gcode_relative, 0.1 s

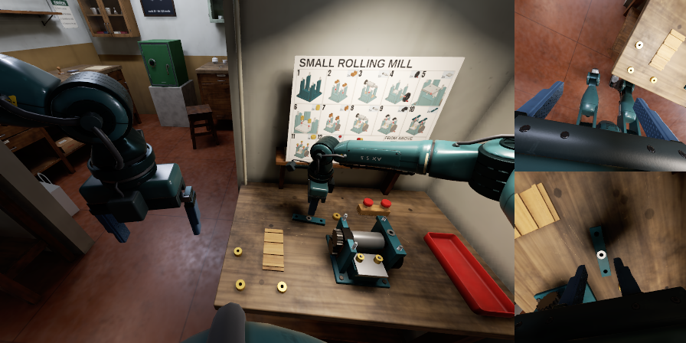R 514 -236 80, -1 0 -100, 94 -33 -1, 42. L 330 130 270, -1 0 -100, 0 -100 0, 110. Base. Camera 115 -10 549, 78 -9 -61, -12 -99 0

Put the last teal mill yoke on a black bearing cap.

T1 G91 G1 X-0.2 Y0.3 Z-4.1
